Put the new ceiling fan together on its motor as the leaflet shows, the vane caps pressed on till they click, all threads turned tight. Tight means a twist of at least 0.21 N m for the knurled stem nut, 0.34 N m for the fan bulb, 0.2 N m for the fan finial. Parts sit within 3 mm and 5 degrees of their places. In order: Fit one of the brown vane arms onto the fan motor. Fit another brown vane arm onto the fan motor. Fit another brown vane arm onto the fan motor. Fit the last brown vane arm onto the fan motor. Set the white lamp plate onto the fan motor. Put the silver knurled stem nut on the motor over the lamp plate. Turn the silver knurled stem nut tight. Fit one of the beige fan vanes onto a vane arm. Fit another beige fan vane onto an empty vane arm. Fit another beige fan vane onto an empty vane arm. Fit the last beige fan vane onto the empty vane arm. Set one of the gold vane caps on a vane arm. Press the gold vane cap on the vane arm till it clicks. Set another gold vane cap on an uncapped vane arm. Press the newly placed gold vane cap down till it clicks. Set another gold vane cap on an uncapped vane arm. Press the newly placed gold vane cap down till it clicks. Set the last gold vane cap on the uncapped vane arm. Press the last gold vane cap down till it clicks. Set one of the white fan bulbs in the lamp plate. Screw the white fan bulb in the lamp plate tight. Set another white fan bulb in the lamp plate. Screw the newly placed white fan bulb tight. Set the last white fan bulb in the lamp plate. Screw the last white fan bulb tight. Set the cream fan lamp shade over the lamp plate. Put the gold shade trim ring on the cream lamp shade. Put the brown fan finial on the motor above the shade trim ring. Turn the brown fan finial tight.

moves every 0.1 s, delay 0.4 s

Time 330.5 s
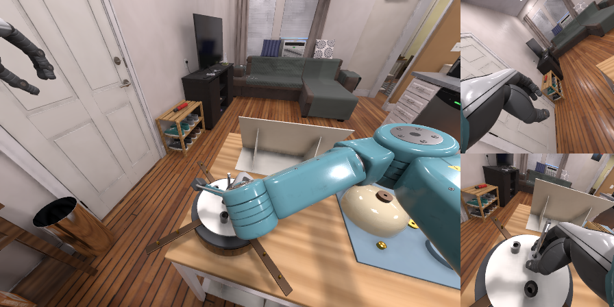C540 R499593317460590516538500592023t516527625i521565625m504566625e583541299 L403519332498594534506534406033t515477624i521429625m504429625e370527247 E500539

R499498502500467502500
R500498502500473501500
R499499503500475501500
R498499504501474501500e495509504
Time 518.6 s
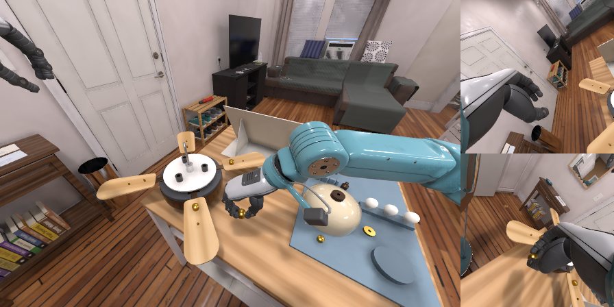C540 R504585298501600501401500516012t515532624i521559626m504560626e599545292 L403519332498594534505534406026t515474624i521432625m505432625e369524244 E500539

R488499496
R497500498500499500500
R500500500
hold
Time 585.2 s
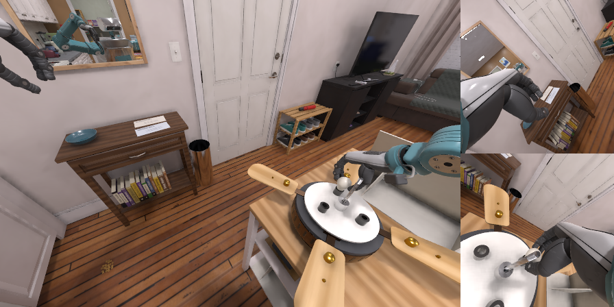C540 R586588326500600500467500594033t515523625i521572626m504570626e635542243 L403520332498594534505534406026t515474624i521432625m505432625e369524245 E500539

R499500501500445500500
R499500501501444500500
R499500500501443500500e476499547
R500501500500443499500
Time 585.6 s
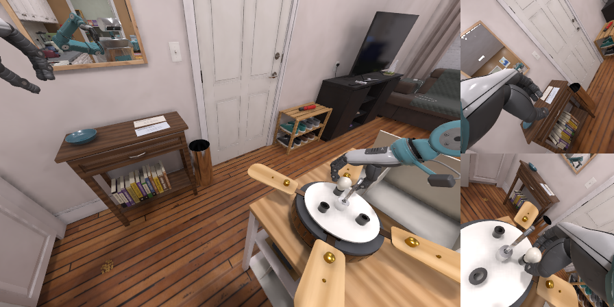C540 R587588326500600500416500553037t515522625i522574626m504573626e633542252 L403519332498594534505534406026t515474624i521432625m505432625e369524245 E500539

R500500500500448499500
R499501500500455499500
R500500500500472499500
R500500500500489499500
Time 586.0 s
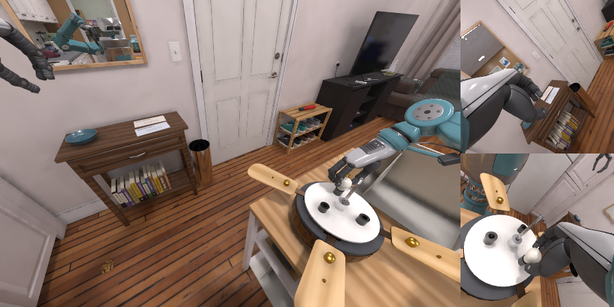C540 R586588327499600500403499474037t515522625i521573626m504573626e623542271 L403519332498594534505534406026t515474624i521432625m505432625e369524244 E500539

R501500500
hold
hold
hold
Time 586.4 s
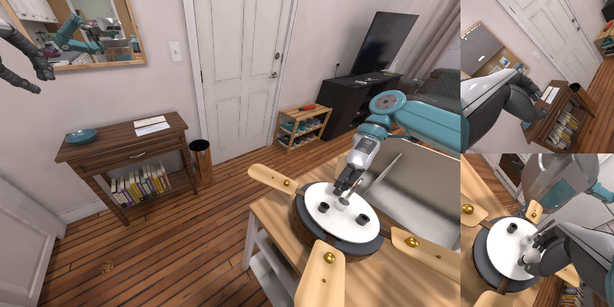C540 R586588327499600500430499429037t515522625i521573626m504573626e616543279 L403520332498594534505534406026t515474624i521432625m505432625e370524244 E500539

hold
R500501500
hold
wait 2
Rt500506500i500494500m500494500
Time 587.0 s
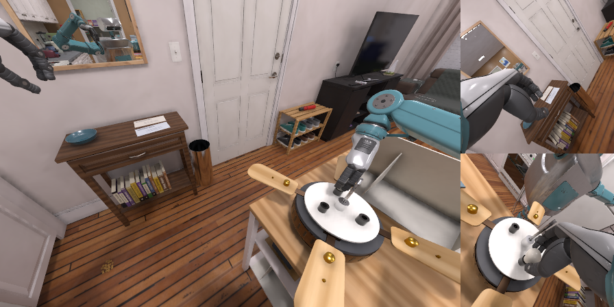C540 R586588327500600500430500429037t515522625i521573626m504573626e616543279 L403520332498594534505534406026t515474624i521432625m505432625e369524245 E500539

hold
Ri500493500m500494500
R500500500500503500500t500501499i500497499m500499499
R500500500500514500500t501506499i499494499m500498499e508497492
R501501500500528500500t501511497i499492497m500497498
R501500500500542500500t501514497i499491498m500496499
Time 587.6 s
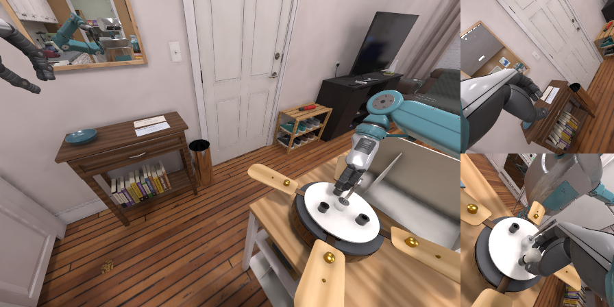C540 R586588327500600500430500429031t515524625i522570626m504569626e616543279 L403520332498594534505534406026t515474624i521432625m505432625e369524245 E500539

R501500500500552500500
R501500500500557500500
R501500500500558501500e525496450
R501500500501556501500i499490498
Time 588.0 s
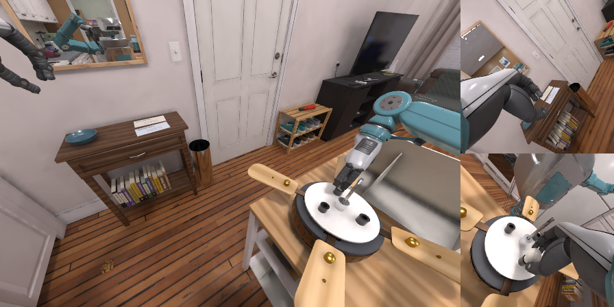C540 R586588327500600500417500444029t515525624i521569626m504569625e619542276 L403519332498594534505534406026t515474624i521432625m505432625e369524244 E500539

R500500500501553500500
R500500500501550500500
R500500500501548501500
R500500500500546501500
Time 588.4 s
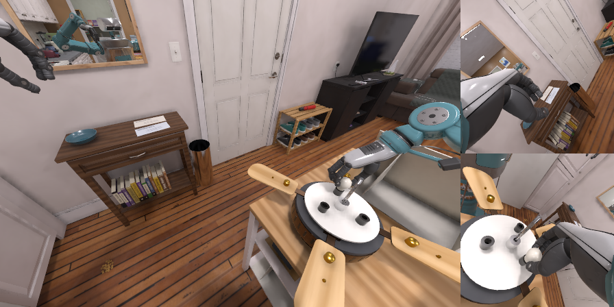C540 R586589327501600499402501520028t514526624i521569626m504569625e630542258 L403519332498594534505534406026t515474624i521432625m505432625e369524245 E500539

R500500500500545501500
R501499501501537500500
R501499501501521500500
hold
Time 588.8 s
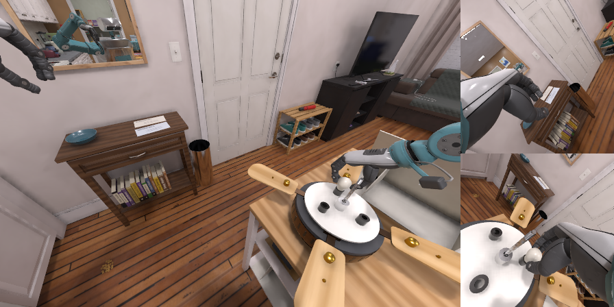C540 R586589326501600500441500581028t514526624i521569626m504568625e635541245 L403520332498594534505534406026t515474624i521432625m505432625e369524245 E500539

hold
Rt501510498i500492498m500497499
R501499500500497500500t501504499i500497499m500499499
R501499500500486500500t500499500i500501500m500501500
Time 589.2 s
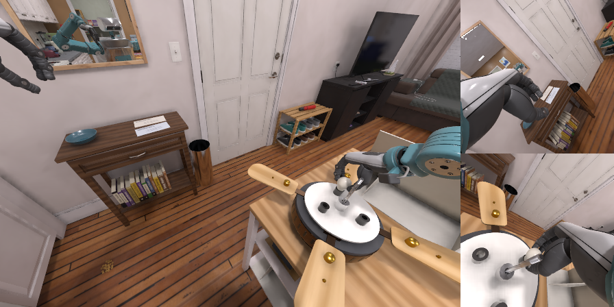C540 R586589326500600500488500599028t515525624i521569626m504568625e635542245 L403520332498594534505534406026t515474624i521432625m505432625e370524245 E500539

R501500500500473500500
R501500500500462500500t499498500i500501500m500502500
R500500500499457500500t499498500i500502500m500503500
R500500501500454500500t499497500i500503500m500504500
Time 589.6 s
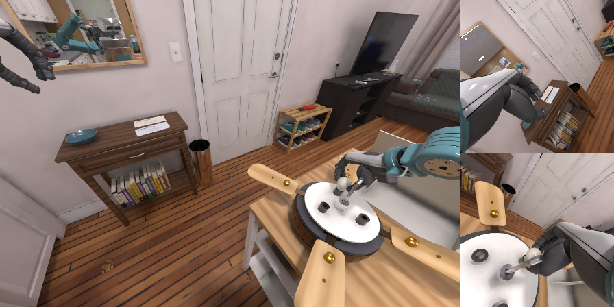C540 R586589326500600500485500599029t516525624i522570626m504569625e635542244 L403519332498594534505534406026t515474624i521432625m505432625e369524244 E500539

R500500501500451500500m500502500e494497524
R500499500500449500500t500498500
R500498501500446500500t500499500i500500499
R499500501500443500500i500499499
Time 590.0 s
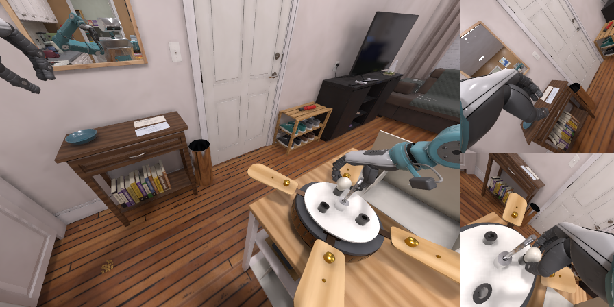C540 R586589326500600499435501576034t515523624i521572626m504571625e634542246 L403519332498594534505534406026t515474624i521432625m505432625e369524245 E500539

R499501500500442500500
R499501500500444500500i500499500
R499500500500450500500e472498538
R499500500500460499500
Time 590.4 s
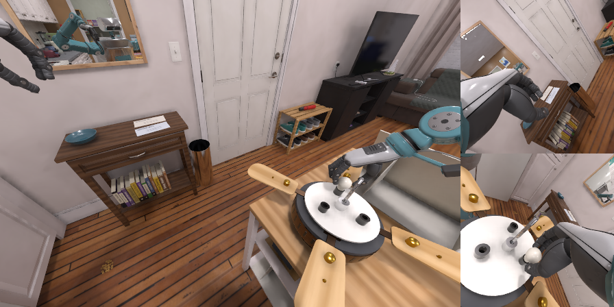C540 R587588327500600500400500510038t515521624i521574626m504573625e628541262 L403519332498594534505534406026t515474624i521432625m505432625e369524245 E500539

R500500500500477499500
hold
hold
hold
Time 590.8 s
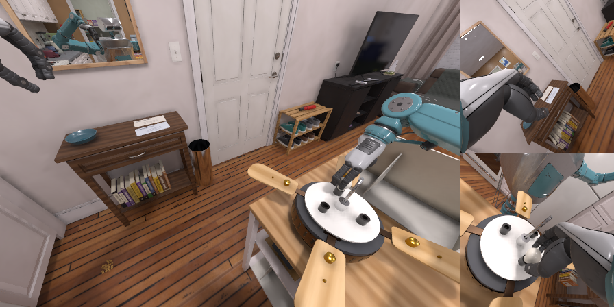C540 R586588327499600500422499438037t515521624i521573625m504573625e617541278 L403519332498594534505534406026t515474624i521432625m505432625e369524244 E500539

Rt501504500i500496500m500496500
Rt501505500i500495500m500495500
Rt500505500i500495500m500495500
R500500500500503500500t500501500i500501500m500495500
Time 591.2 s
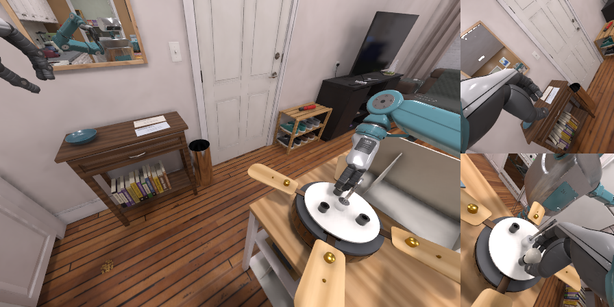C540 R586588327499600500430500428037t515521624i521573625m504573625e615542280 L403519332498594534505534406026t515474624i521432625m505432625e369524245 E500539

R501500500500514500500t500503499i500497499m500499499
R501501500500528500500t501508498i499494499m500498499
R501501500500543500500t501512497i499491498m500497498e524499470
R501500500500552500500
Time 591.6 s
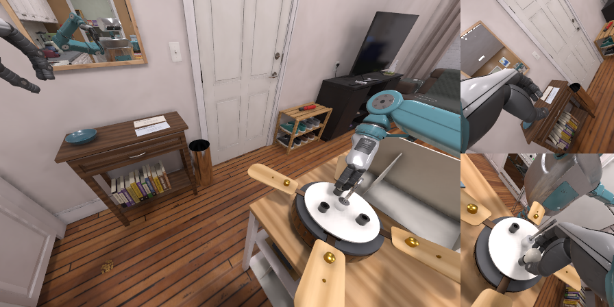C540 R586588327500600500429500429031t515524625i522570626m504569626e616542279 L403519332498594534505534406026t515474624i521432625m505432625e369524245 E500539

R501500499500557500500t501511498i499491498m500496499
R501500499500558500500
R500499500501556501500
R500500500501553501500t502510498i500491498
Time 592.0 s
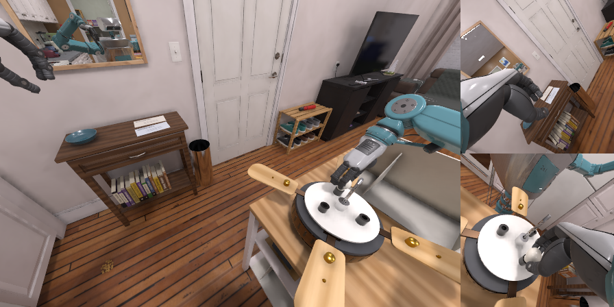C540 R586589327501600500402501478029t515526624i521570625m504568625e625542268 L403519332498594534505534406026t515474624i521432625m505432625e369524245 E500539

R500500500501550501500
R500500500500548501500
R500500499500546501500
R500499500500545500500
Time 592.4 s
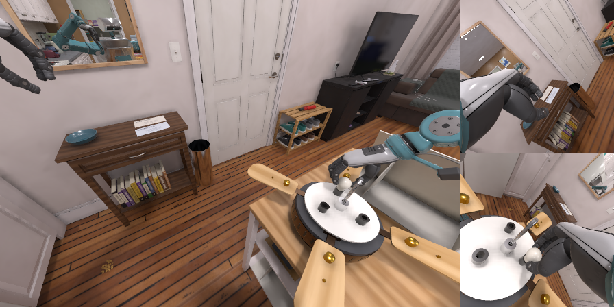C540 R586589327501600500417501556028t515526624i521570625m504568625e633542250 L403520332498594534505534406026t515474624i521432625m505432625e369524245 E500539

R500499500501537500500
R500499500501521500500
hold
hold
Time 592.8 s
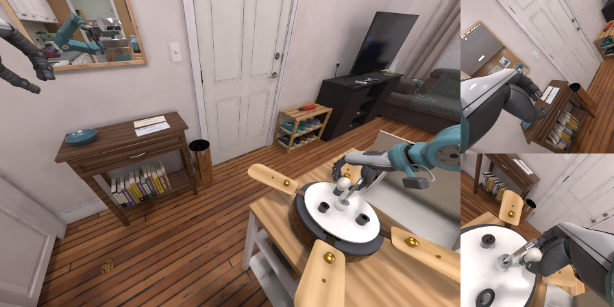C540 R586589326500600499471501596028t515526624i522569625m504568625e635542244 L403520332498594534505534406026t515474624i521432625m505432625e369524245 E500539

hold
hold
hold
hold
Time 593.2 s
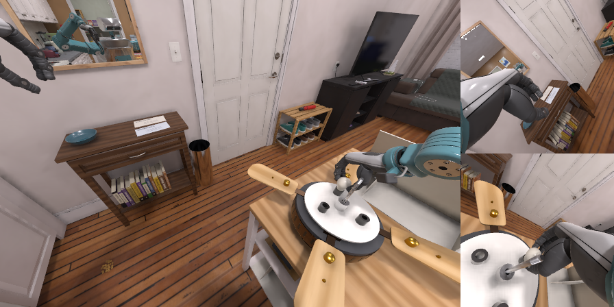C540 R586589326500600500488500599028t515526624i522569625m504568625e635542245 L403519332498594534505534406026t515474624i521432625m505432625e369524245 E500539

hold
Rt501507499i499495499m500498499
R500499500500498500500t500501500i500499500m500499500
R500499500500486500500t500499500i500501500m500501500
R501499500500472500500t500499500i500502500m500502500
R501499500500462500500t500498500i500502500m500503500
R500500500500457500500t500498500i500502500m500503500
R500500500500454500500e497498515
R500500500500452500500t500498500
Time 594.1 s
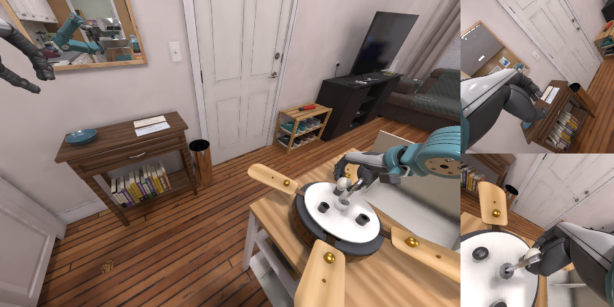C540 R586589326500600500475500597031t515524625i522571626m503569626e635542244 L403520332498594534505534406026t515474624i521432625m505432625e369524244 E500539

R500499501500449500500i500499500
R500500500500446500500
R499500500500444500500e480499544
R499500501500443500500
